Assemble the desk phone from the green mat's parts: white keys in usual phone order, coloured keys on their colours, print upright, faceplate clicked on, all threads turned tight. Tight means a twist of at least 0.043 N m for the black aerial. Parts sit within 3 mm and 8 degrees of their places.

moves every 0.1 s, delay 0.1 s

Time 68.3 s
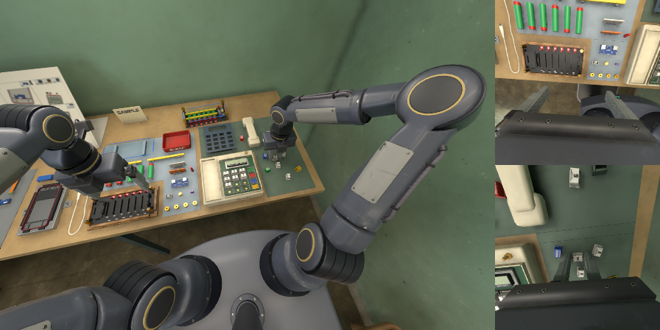C558 R525649357499600500598501519026e574548312 L416610302500600500598500520110e411537225 E488557

R500499500
hold
hold
R499498498
R497492496
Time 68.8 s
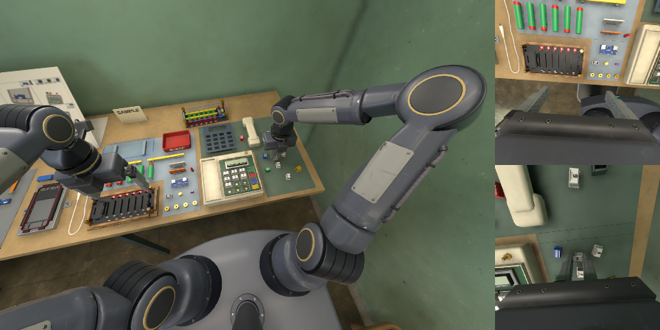C558 R524649357499600500598501519017e574548312 L416610302500600500598500520110e411537225 E488557

R493485492
R482476483
R469470473500499500500e492489488
R459474463
R455483459499499500500
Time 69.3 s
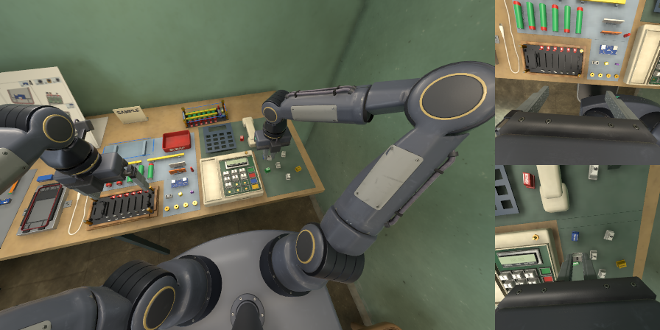C558 R513637347499600500598501520017e570543307 L416610302500600500598500520110e411537226 E488557

R453491457499499500500
R453497457500498500500
R459501462
R467502469
R480505480e485504512
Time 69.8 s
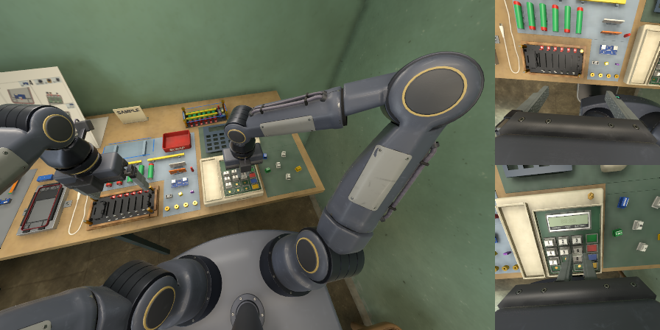C558 R491636327500600501598500522017e558542311 L416610302500600500598500520110e412537226 E488557

R490508490e492505510
R497506497
hold
R500499499
hold
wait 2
